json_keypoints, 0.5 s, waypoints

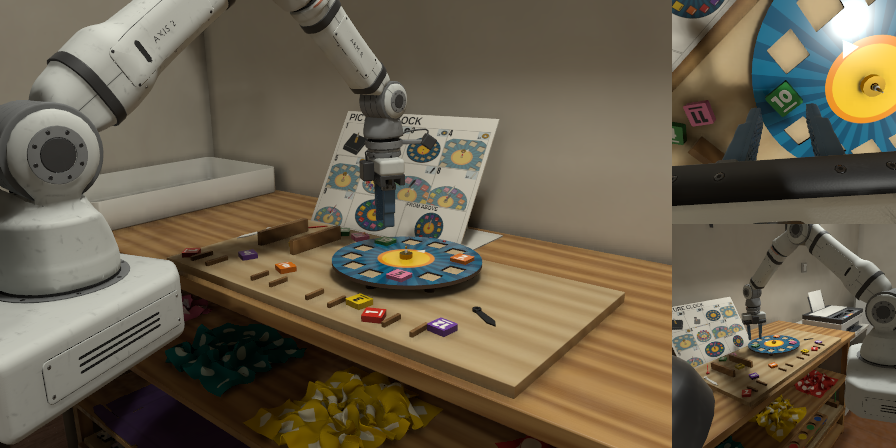R 623 -230 896, 1 0 -100, -81 -59 0, 42. Base. Camera -443 -612 1201, 88 40 -27, 41 -91 -3
{"arm": {"points": [622.1, -229.1, 1015.9, 648.1, -211.3, 896.0, 598.2, -248.0, 895.7]}, "base": [0.0, 0.0, 0.000]}

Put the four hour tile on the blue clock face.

{"arm": {"points": [622.2, -229.9, 1012.0, 634.3, -201.6, 891.9, 612.5, -259.7, 892.1]}}
